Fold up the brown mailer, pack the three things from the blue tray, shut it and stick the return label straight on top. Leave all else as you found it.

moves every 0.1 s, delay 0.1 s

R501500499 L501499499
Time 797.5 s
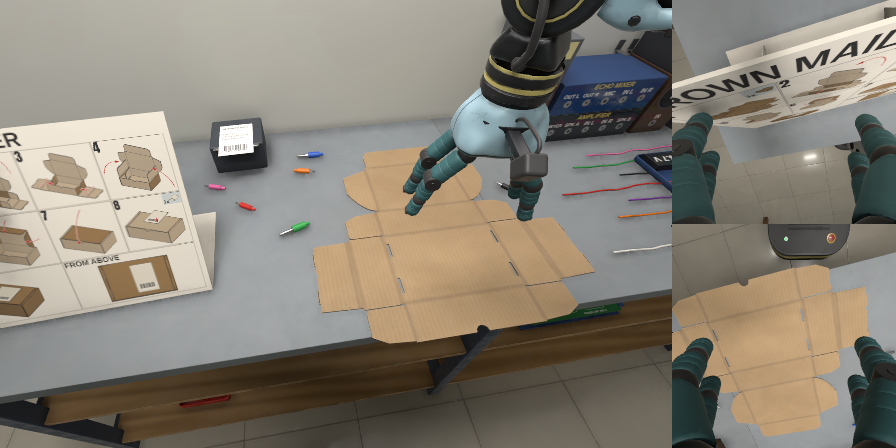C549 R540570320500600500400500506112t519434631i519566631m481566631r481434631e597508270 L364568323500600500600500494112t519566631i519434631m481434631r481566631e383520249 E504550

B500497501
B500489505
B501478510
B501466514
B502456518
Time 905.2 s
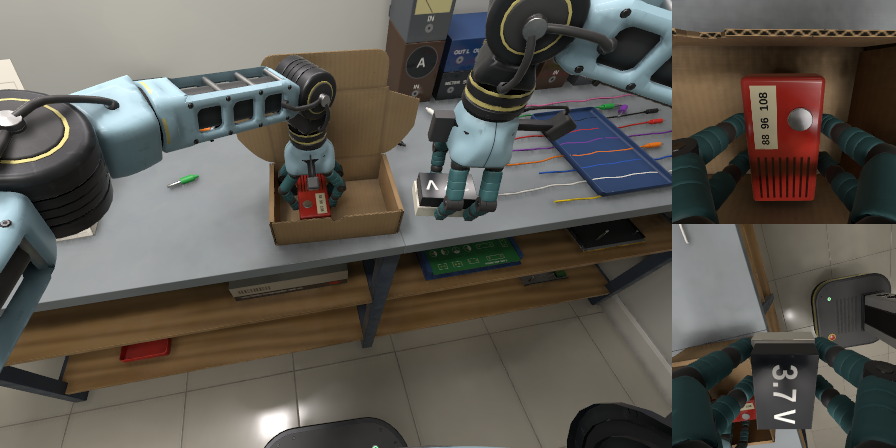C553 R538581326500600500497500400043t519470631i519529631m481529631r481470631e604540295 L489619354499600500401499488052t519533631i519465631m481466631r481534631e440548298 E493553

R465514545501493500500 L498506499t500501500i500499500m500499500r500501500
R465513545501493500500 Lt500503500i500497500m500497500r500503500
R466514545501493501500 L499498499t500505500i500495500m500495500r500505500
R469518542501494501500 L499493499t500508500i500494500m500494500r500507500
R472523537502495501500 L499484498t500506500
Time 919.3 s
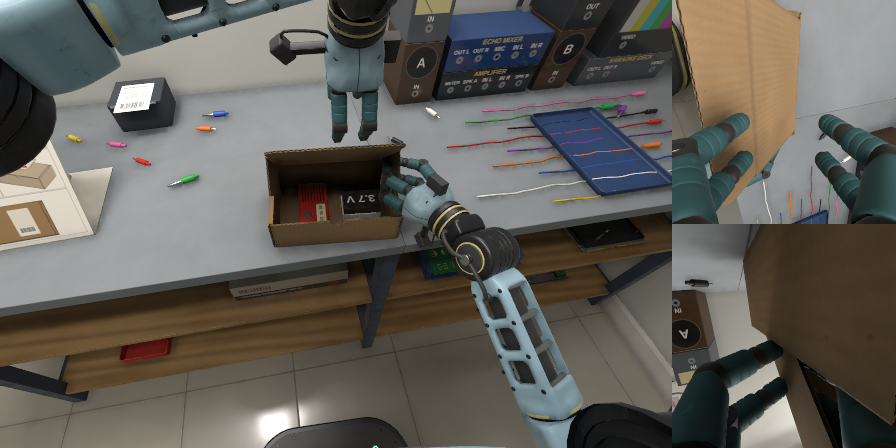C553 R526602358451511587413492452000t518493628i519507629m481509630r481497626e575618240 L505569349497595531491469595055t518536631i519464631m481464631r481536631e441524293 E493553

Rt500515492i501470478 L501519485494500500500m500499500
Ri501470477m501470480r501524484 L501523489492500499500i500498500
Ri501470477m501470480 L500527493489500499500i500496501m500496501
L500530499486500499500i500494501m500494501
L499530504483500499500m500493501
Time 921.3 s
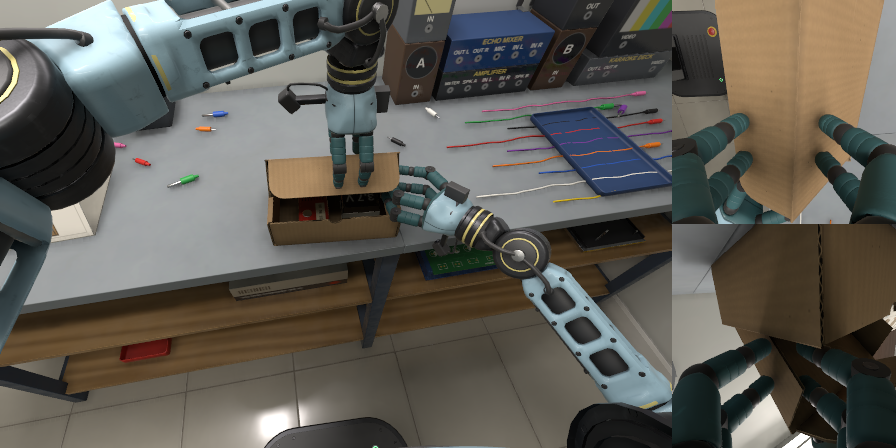C553 R526602347426511566433490426020t519482630i519518630m481518631r481483630e602604243 L505586345500600501491499600055t518536631i519464631m481464631r481536631e445534296 E493553

R526500509496490491500
R524505523492495482500
R515508530489497474500
R506511534487497467500e516459563 Li500500501
R501512534487499467500 Lm500499500
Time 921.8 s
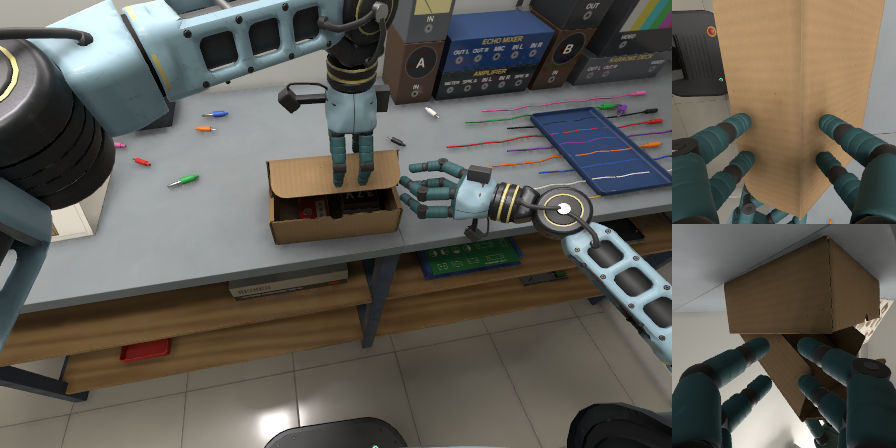C553 R534604352420534549446494416022t519481631i519519631m481519631r481481631e613589261 L505586345500600501491499600054t518536631i519465631m481466631r481537631e445534296 E493553

R496512527491500476500
R492511518
R492511508 Li500500501m500499500
R495510502 Li500499500m500499500
R498507499
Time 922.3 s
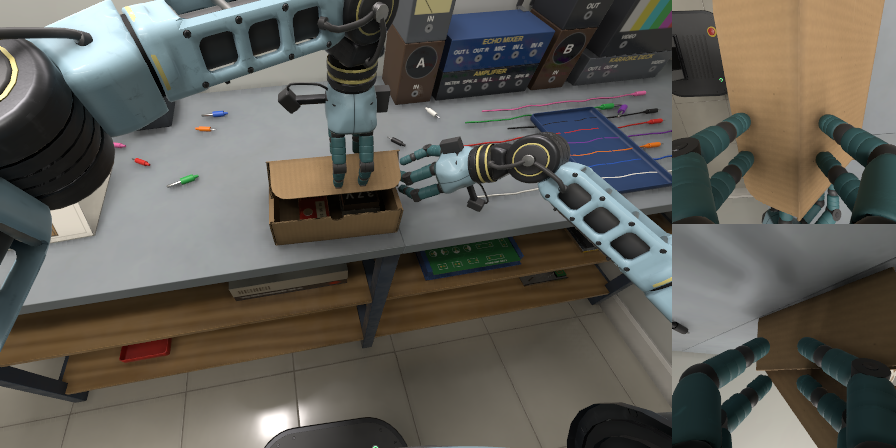C553 R533610362431559543446499416022t519481631i519519631m481519631r481481631e609588273 L505586345500600501491499600055t518536631i519465632m481465631r481537631e445534296 E493553

Lm500499500
Rm500501501
hold
hold
L500502502502498500500i500500499
Rm500502501 L500505505504495500500
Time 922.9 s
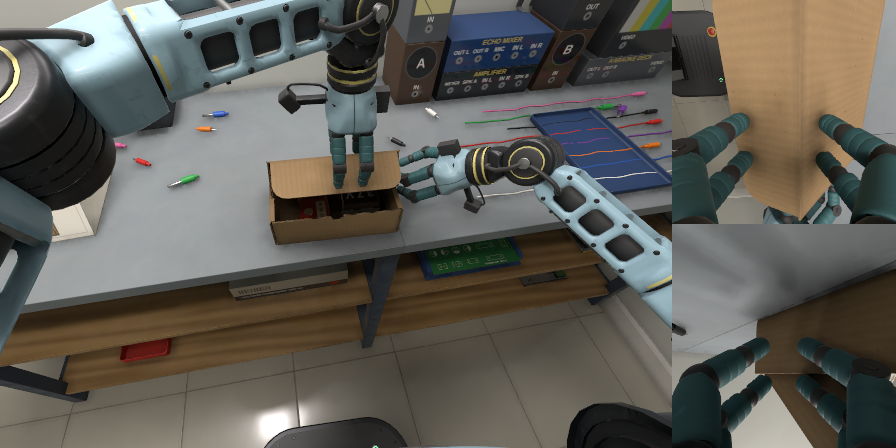C553 R533610362431558544446499416022t519481631i519519631m481518630r481481631e609588273 L505586345500600501491499600056t518536631i519464631m481464631r481537631e446534296 E493553

L500509507508496501500
L499512509511498501500
Rm500502502 L498513512507499501500
L498513513502499500500
Rm500503502 L498513511498500500500i500502501m500502501
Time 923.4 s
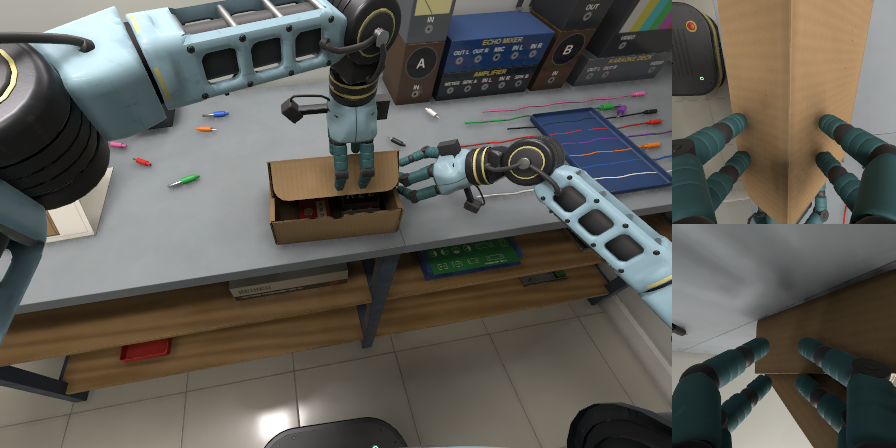C553 R533610362431558544446499416022t519481631i519519631m481518631r481481631e610588273 L505590349498599511487489599057t518536631i519462630m481462631r481537631e446536297 E493553

L499513508i500503501m500503501
L500513503502500500500
L500514499507499501500i500504500m500504500
Rm500503501 L500514494510500501500i500504500m500504500
L500515491512500501500i500505500m500505500
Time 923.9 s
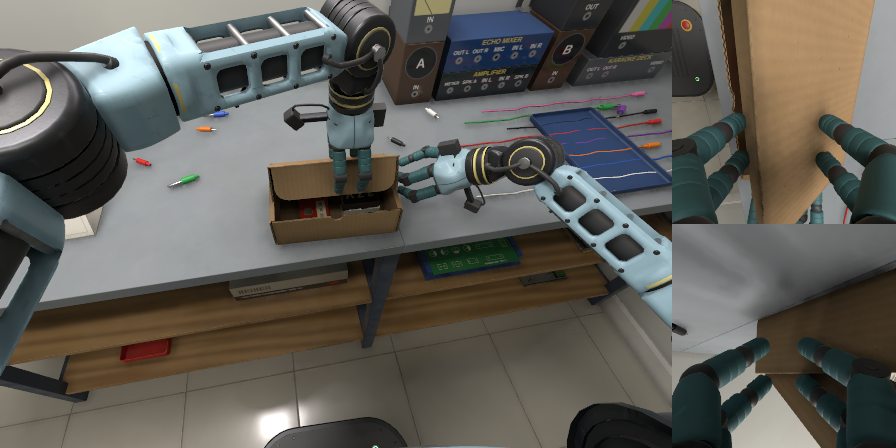C553 R533610362431558544446499416022t519481631i519519631m481518631r481481631e609588273 L505596351498599513487486598057t518536631i519462631m481462631r481537631e445537297 E493553

Rm500504501 L500515490514500501500
R499504499 L501515489514500502500t501500501
R501499500 L501513488506500501500i500504500r500498501
R506493500 L501511488496500499500t501502501i500501500m500501500r500500501
R515485497 L500510489484500497500m500500499
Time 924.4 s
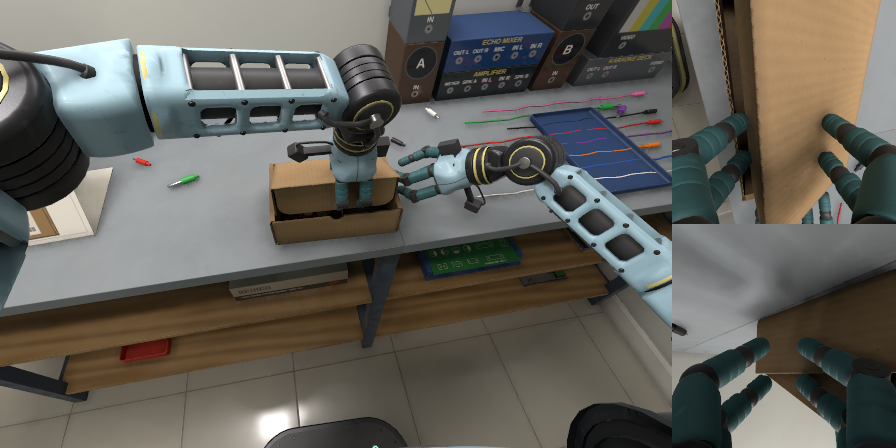C553 R533610362431558543446499416022t519481631i519519631m481520632r481481631e610588273 L505601346496595530487470595060t519539631i519463631m481464632r481540631e440535296 E493553

R521480494m500501500 L500511490476500497500t500501500i500498500m500498500r500500501
R517485494m500498499 L500512490474500497500i500497500m500497500r500499500
R508492496 L500511490477500497500i500496500m500496500
L500508492484500497500
R499499499 L499505495491500498500i500498500r500496500
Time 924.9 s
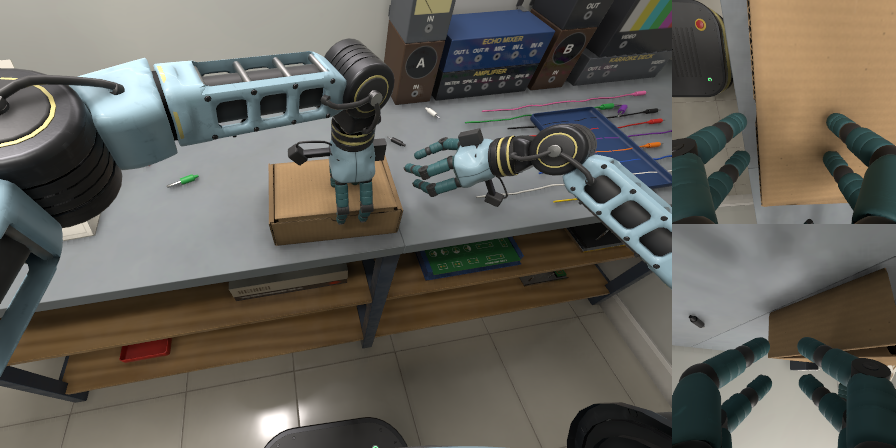C553 R540604361432559544446500416022t519481631i519519631m481520631r481481631e613583270 L506606342500600499486501599065t519542631i519461631m481461631r481543631e444543297 E493553

Rm500499500
Lt500499500i500501500m500501500r500498500
Lt500495500i500506500m500507500r500493500
Lt500491499i500512499m500512499r500488499
hold
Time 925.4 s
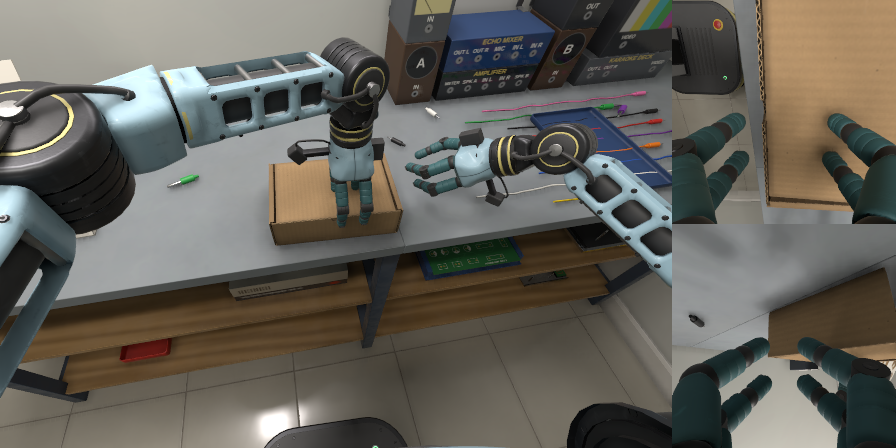C553 R540604361432559543446500416022t519481631i519519631m481519631r481481631e613584270 L506606342501600495486505599061t519541631i519464631m481465631r481541631e445544298 E493553

R499497500501500499500t500499500i500501500m500501500r500499500 L499502497i500506499m500506499
R498486502504501495500 L499493495t500499500i500499500m500499500r500496500
R496475506507501490500 L499483494t500504501i500491501m500491501r500504501
R488472511513502483500 L494475492t500507501i500487501m500487501r500509501
R479478514517502476500 L488474489t500494500i500506500m500506500r500494500
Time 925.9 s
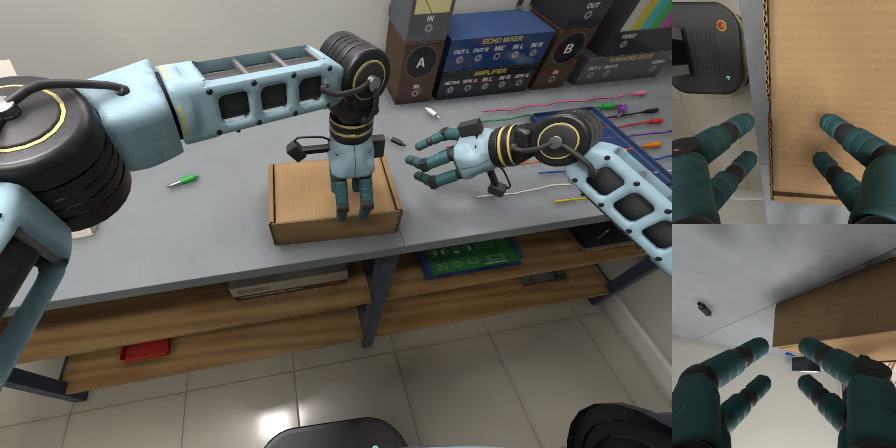C553 R539599362437561547446509416023t519480631i519520631m481520631r481480631e613582272 L506603340501600494487506599056t519538631i519466631m481466631r481535631e444543297 E493553

R471486517522503471500 L477477484t500488500i500512500m500512500r500488500
R466491519524503468500 L466480481i500512500m500512500r500488500
R463494521526504467500 L455484477t500488500i500513500m500512500r500488500
R463494520526504468500 L448486475t500488500i500513500m500512500r500488500
R468495516523503472500 L451489476t500488500m500512500r500488500
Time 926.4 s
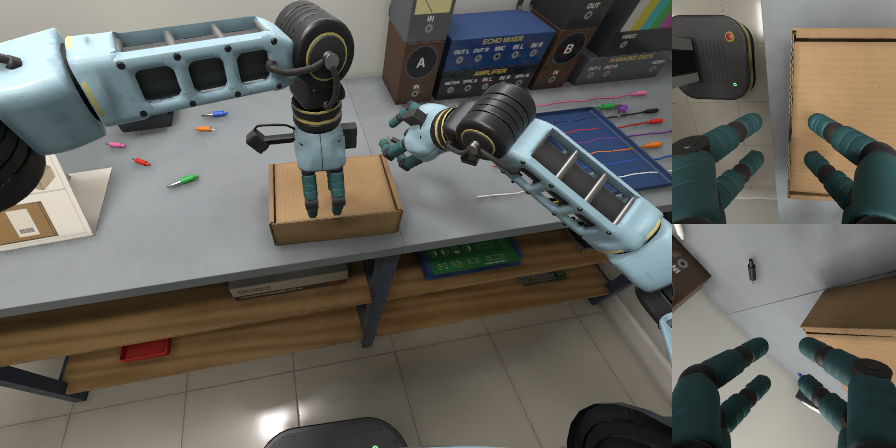C553 R525594373472561574461563433024t519480631i519520631m481520631r481480631e599585289 L491593332502600494487506599028t519523631i519479632m481478631r481523631e425535294 E493553

R471495512519502477500e470497526 L458490479t500495500m500506500r500494500
R474496510516502480500e485464532 L465492482t500495500m500504500r500495500
R476498510515502481500e489429540 L467493483t500495498i500509497m500508497r500492497
R481500511514502480500e483410540 L465493483t500498500i500504499m500504499r500496499
R484500513514503480500e468414534 L464493482t500499500i500499500m500501500r500499500
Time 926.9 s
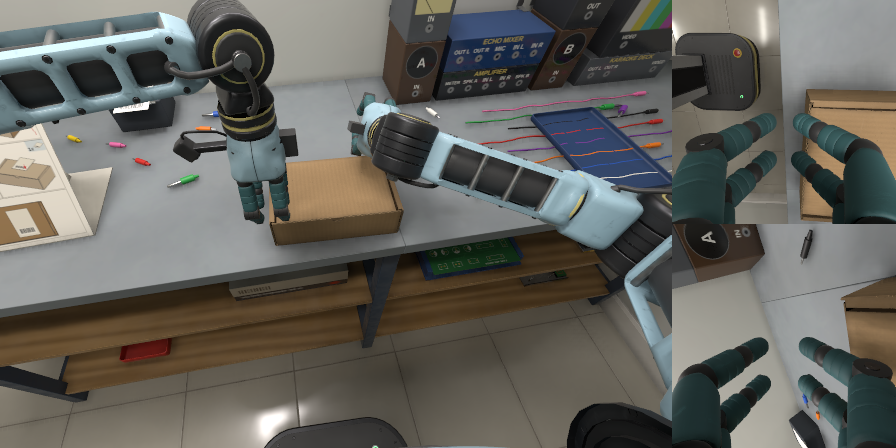C553 R513593378492545589484587454024t519480631i519520631m481520631r481480631e590567304 L474589324502600494487506599008t519513630i519489630m481489630r481512630e408534286 E493553

R487498513514503481500e459433524 L462492481i500497501m500497501r500502501
R492497509509502487500e469460514 L455490478499501501500e465499472
R497498503504501493500e484482505 L448488475e461499464
L443487472
R501500498 L447488473
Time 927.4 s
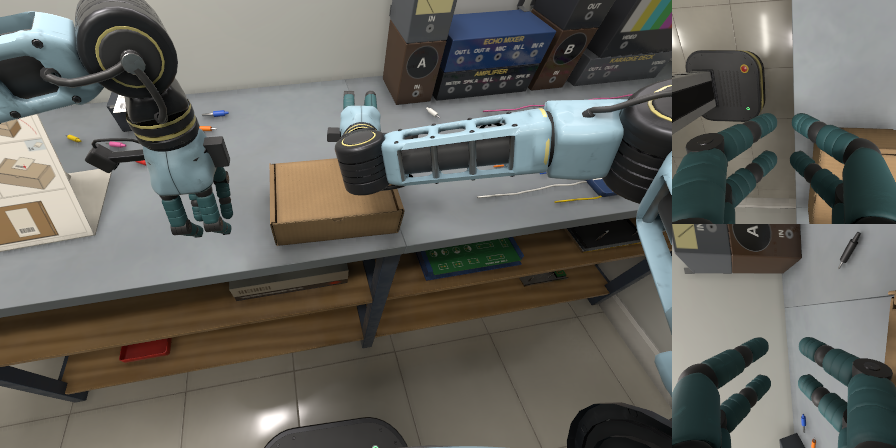C553 R510592382502534594500594466024t519480631i519520631m481520631r481480631e579548310 L453585314501600494487506599011t519514631i519487631m481486631r481513631e391533272 E493553

L464492482
L483497491
hold
hold
hold
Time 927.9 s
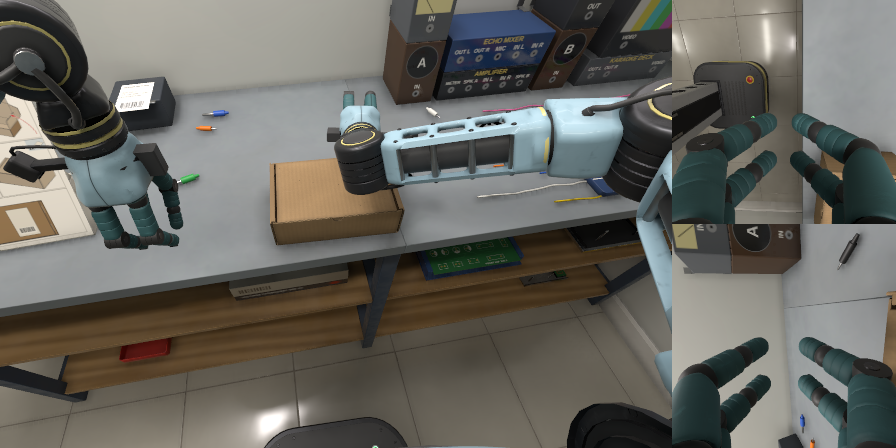C553 R510592383502534594500594466024t519480631i519520631m481520631r481480631e579548310 L444583310501600493487507599011t519514631i519487631m481486631r481513631e385535264 E493553

hold
hold
hold
L501499498
hold
hold
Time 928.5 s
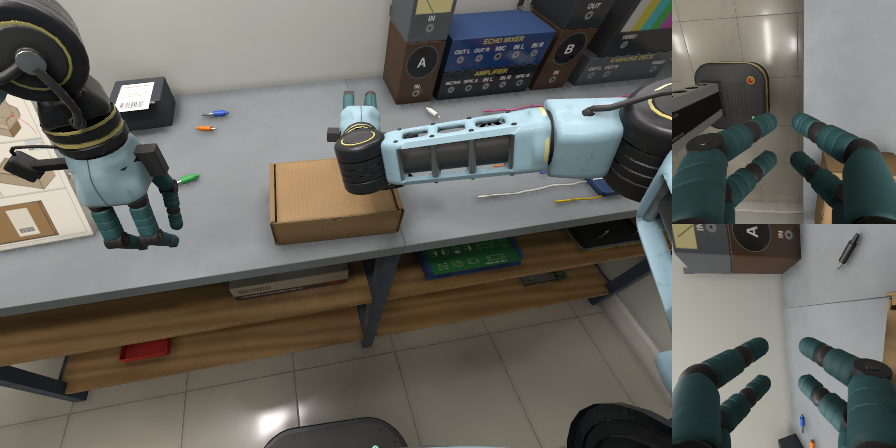C553 R510592382502534594500594466024t519480631i519520631m481520631r481480631e579548310 L444583309501600493487507599011t519514631i519487631m481486631r481513631e385535264 E493553

L500499499
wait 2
B501503501
B505511505
B510521510
B514532515
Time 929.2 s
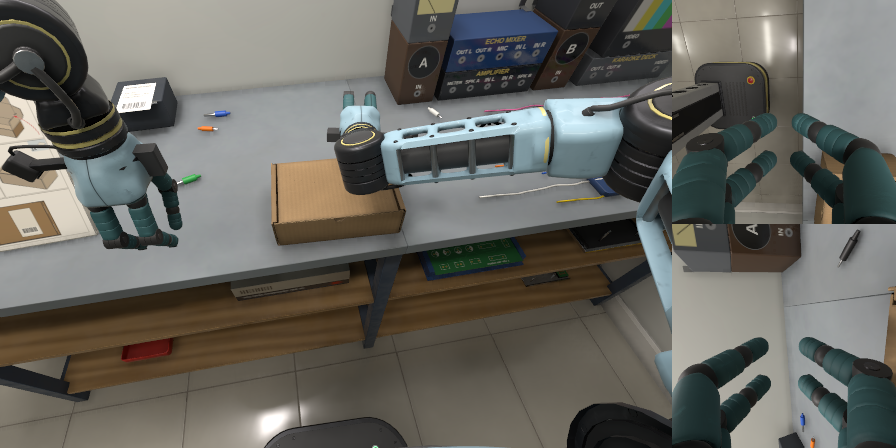C553 R510592383501534594499594466024t519480631i519520631m481520631r481480631e575548312 L444582310500600493487507599011t519514631i519487631m481486631r481513631e382535265 E493553

B517541519
B521549523
B523554526
B525558527
B526560528
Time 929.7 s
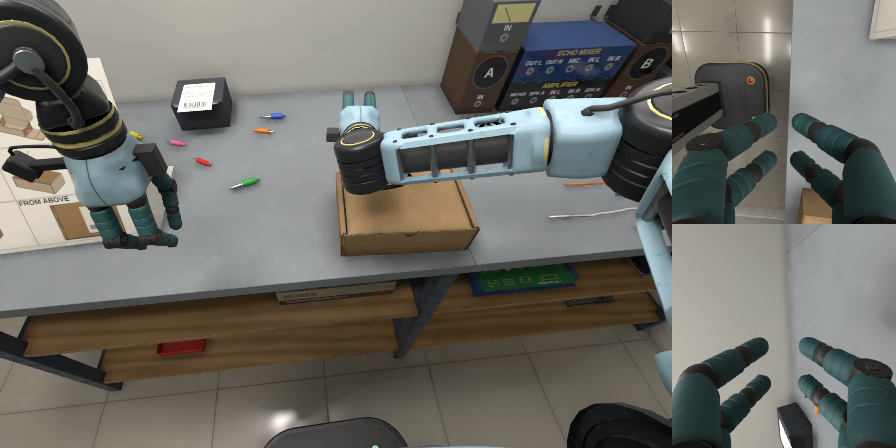C553 R510592383502534594500594466024t519480631i519520631m481520631r481480631e575548312 L444583309501600493487507599011t519514631i519487631m481486631r481513631e381535264 E493553

B526561528
B524559527
B522554525
B520548523
B518540519
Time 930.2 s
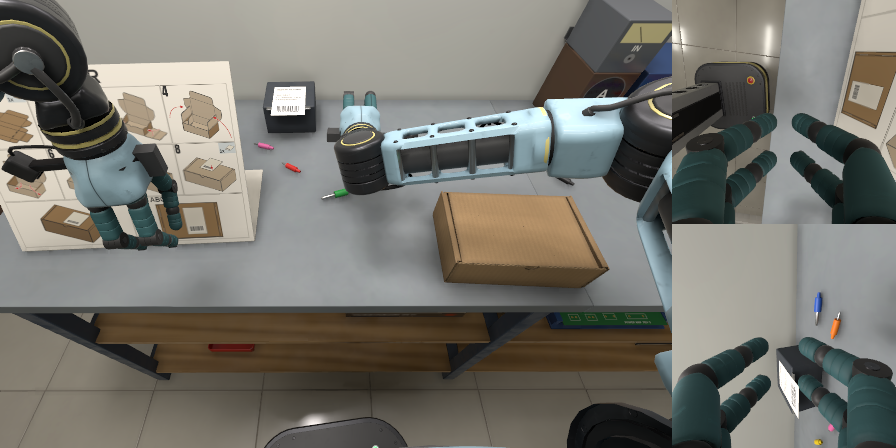C553 R511592382502534594500594466024t519480631i519520631m481520631r481480631e577548311 L444583309501600493487507599011t519514631i519487631m481486631r481513631e383535264 E493553

B514531515
B509521510
B504510505
hold
hold
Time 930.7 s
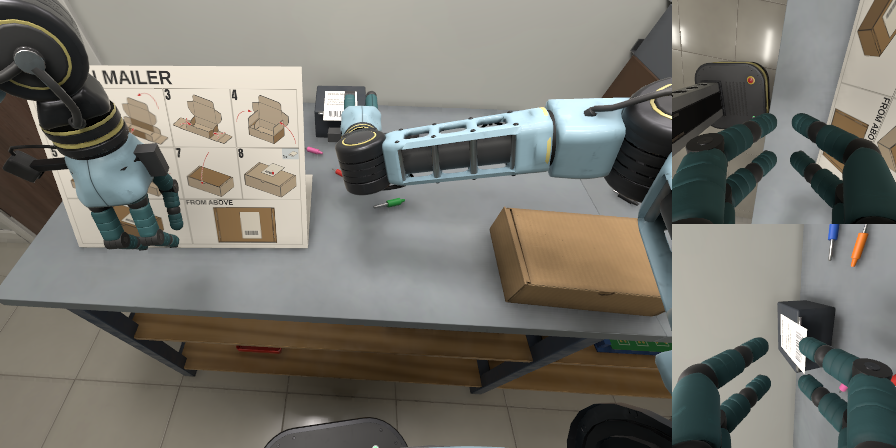C553 R511592382502534594500594466024t519480631i519520631m481520631r481480631e581548310 L445583309501600493487507599011t519514631i519487631m481486631r481513631e387535264 E493553

hold
hold
hold
hold
hold
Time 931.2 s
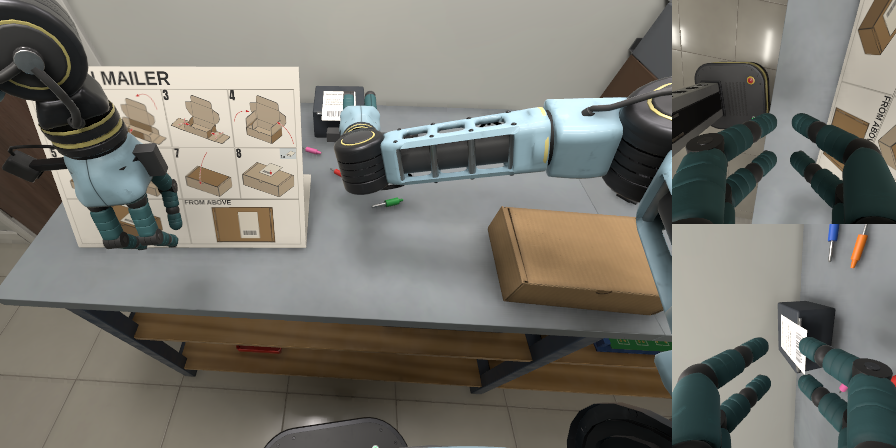C553 R510592382502534594500594466024t519480631i519520631m481520631r481480631e579548310 L444583309501600493487507599011t519514631i519487631m481486631r481513631e385535264 E493553

hold
hold
hold
R492511507
R484522516t500504500i500496500m500496500r500504500e474509507
